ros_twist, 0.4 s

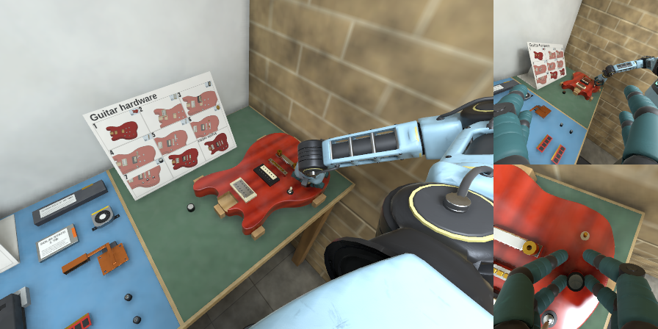R 350 -490 71, 19 -44 -88, -92 -39 0, 17, tips 18 -17 131, 19 16 131, -19 17 131, -19 -18 131. L 352 362 359, 36 -92 -14, -85 -38 37, 112, tips 19 66 131, 19 -66 131, -19 -66 131, -19 66 131. Base. Head -38 49. Camera 113 -48 660, 52 -40 -75, -61 -79 0

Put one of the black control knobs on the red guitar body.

right_twist: {linear: {x: 0.000, y: 0.000, z: 0.000}, angular: {x: 0.00, y: 0.00, z: 0.00}}
right_gripper: {position: 0.033}
right_thumb: {thumb_x: 0.000, thumb_y: -0.020, thumb_z: 0.000}
right_index: {index_x: 0.000, index_y: 0.019, index_z: 0.001}
right_middle: {middle_x: 0.000, middle_y: 0.027, middle_z: 0.004}
right_ring: {ring_x: 0.000, ring_y: -0.023, ring_z: 0.004}
left_twist: {linear: {x: 0.000, y: 0.000, z: 0.000}, angular: {x: 0.00, y: 0.00, z: 0.00}}
left_gripper: {position: 0.112}
left_thumb: {thumb_x: 0.000, thumb_y: 0.000, thumb_z: 0.000}
left_index: {index_x: 0.000, index_y: 0.000, index_z: 0.000}
left_middle: {middle_x: 0.000, middle_y: 0.000, middle_z: 0.000}
left_ring: {ring_x: 0.000, ring_y: 0.000, ring_z: 0.000}
cmd_vel: {linear: {x: 0.000, y: 0.000}, angular: {z: 0.000}}
head: {pan: 0.00, tilt: 0.00}
